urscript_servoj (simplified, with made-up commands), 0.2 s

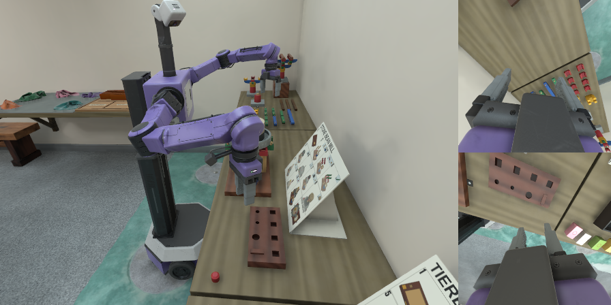R joints 126 97 72 76 -48 -135 6, 367 -685 1009, 0 1 -100, 38 -93 -1, 40. L joints 113 26 82 74 -30 -119 -52, 579 117 1082, 0 0 -100, -64 77 0, 94. Torso joints 725. Base. Camera 325 -1219 1434, 1 88 -47, 100 -3 -4
right: servoj([2.2050, 1.6998, 1.2644, 1.3203, -0.8355, -2.3625, 0.1115])
right: rq_move(146)
left: servoj([1.9720, 0.4501, 1.4240, 1.2982, -0.5312, -2.0842, -0.8998])
left: rq_move(0)
set_torso([0.725])
set_base([0.000, 0.000, 0.0000])

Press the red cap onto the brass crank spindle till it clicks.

right: servoj([2.2217, 1.7858, 1.2423, 1.2160, -0.9777, -2.2729, -0.1355])
